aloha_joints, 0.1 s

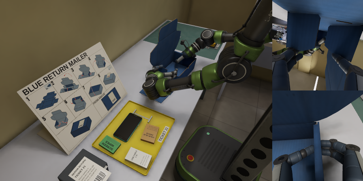R joints -8 -9 84 51 -49 51, 504 -102 20, 63 2 -78, 10 -99 5, 8, tips 0 -13 127, 12 13 130, -12 12 129. L joints 20 1 59 91 -70 151, 439 108 87, -3 -99 -12, 100 -2 -10, 78, tips 0 48 146, 12 -47 147, -12 -47 147. Torso joints 707. Base. Camera 14 850 667, 50 -56 -66, -74 -67 1
[0.353, 0.010, 1.029, 1.596, -1.217, 2.633, 0.62, 0.000, 0.048, 0.146, 0.012, -0.047, 0.147, -0.012, -0.047, 0.147, -0.145, -0.163, 1.467, 0.895, -0.860, 0.891, 0.07, 0.000, -0.013, 0.127, 0.012, 0.013, 0.130, -0.012, 0.012, 0.129, 0.707, 0.000, 0.000, 0.000]

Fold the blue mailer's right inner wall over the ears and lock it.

[0.354, 0.016, 1.005, 1.581, -1.203, 2.637, 0.70, 0.000, 0.056, 0.145, 0.012, -0.049, 0.147, -0.012, -0.048, 0.147, -0.118, -0.186, 1.497, 0.986, -0.870, 0.805, 0.11, 0.000, -0.017, 0.127, 0.012, 0.017, 0.130, -0.012, 0.016, 0.129, 0.705, 0.000, 0.000, 0.000]
